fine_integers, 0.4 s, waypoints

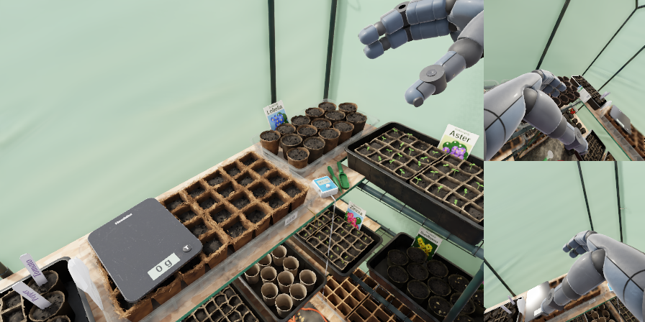R 379 -473 479, 87 8 -48, 16 -98 11, 83, tips 17 -11 104, 26 92 107, 7 92 107. L 440 78 297, 29 -89 -36, -93 -34 11, 83, tips 17 11 104, 26 -92 107, 7 -92 107. Camera 479 -180 594, 15 -77 -62, -99 -12 -9
37908,-47341,47916,26695,3017,15964,8260,1666,-1081,10422,2632,9174,10657,718,9174,10657,44046,7791,29661,17864,-11479,11291,8260,1674,1077,10424,2632,-9175,10657,718,-9175,10657

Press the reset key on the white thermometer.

37893,-47378,47929,26695,3017,15964,6914,6064,3063,9693,2632,11105,9897,718,11105,9897,44030,7740,29635,17864,-11479,11291,8260,1674,1077,10424,2632,-9175,10657,718,-9175,10657
